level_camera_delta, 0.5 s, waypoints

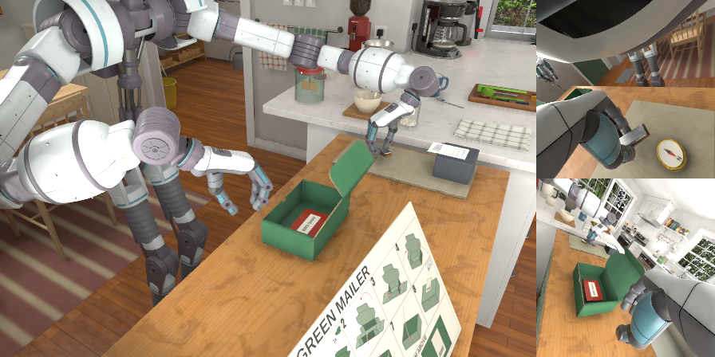R -64 521 748, 19 98 3, 94 -19 28, 30, tips 21 33 153, 30 83 154, 6 84 154. L 370 656 1266, -2 100 0, 94 2 33, 21, tips 21 -34 153, 29 -76 155, 6 -76 154. Base. Camera 725, -1 52 85, 100 2 0

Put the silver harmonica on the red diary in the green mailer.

R499501500500500500499t500500500i500500500m500500500 L469417477500482500485t502475493i500516495m500509497 B500500500
